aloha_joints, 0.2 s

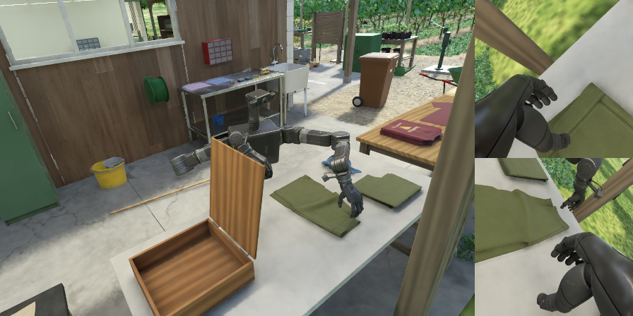R joints 113 50 -69 125 100 -76 26, 386 -94 233, 1 0 -100, 59 81 0, 65, tips 15 7 124, 21 87 125, 4 87 125, -13 87 122, -28 89 109. L joints 105 36 -91 75 71 -75 53, 658 228 100, -13 -3 -99, -97 -20 13, 58, tips 15 -10 125, 21 -83 126, 4 -83 125, -12 -84 121, -27 -85 109. Torso joints 186. Base. Camera 1541 -492 982, -86 21 -47, 29 95 -9
[1.832, 0.637, -1.580, 1.314, 1.236, -1.316, 0.925, 0.61, 0.015, -0.010, 0.125, 0.021, -0.083, 0.126, 0.004, -0.083, 0.125, -0.012, -0.084, 0.121, -0.027, -0.085, 0.109, 1.967, 0.877, -1.202, 2.180, 1.741, -1.333, 0.455, 0.67, 0.015, 0.007, 0.124, 0.021, 0.087, 0.125, 0.004, 0.087, 0.125, -0.013, 0.087, 0.122, -0.028, 0.089, 0.109, 0.186, 0.000, 0.000, 0.000]

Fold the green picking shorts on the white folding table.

[1.788, 0.597, -1.588, 1.251, 1.217, -1.303, 0.961, 0.60, 0.015, -0.010, 0.125, 0.021, -0.084, 0.126, 0.004, -0.083, 0.125, -0.012, -0.084, 0.121, -0.027, -0.085, 0.109, 1.967, 0.877, -1.202, 2.180, 1.741, -1.333, 0.455, 0.67, 0.015, 0.007, 0.124, 0.021, 0.086, 0.125, 0.004, 0.087, 0.125, -0.013, 0.088, 0.122, -0.028, 0.089, 0.109, 0.186, 0.000, 0.000, 0.000]
